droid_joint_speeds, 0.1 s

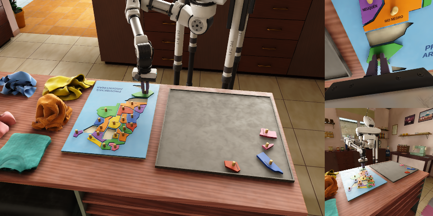R joints 90 104 -105 133 -90 70 22, 552 -160 813, 0 0 -100, 32 -95 0, 9. Torso joints 603. Base. Camera 1534 376 1631, -70 -32 -64, -41 91 1

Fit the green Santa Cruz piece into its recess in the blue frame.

[-0.01, -0.01, -0.02, 0.00, -0.02, -0.01, 0.00, 0.75, 0.000, 0.000, 0.000, 0.00]
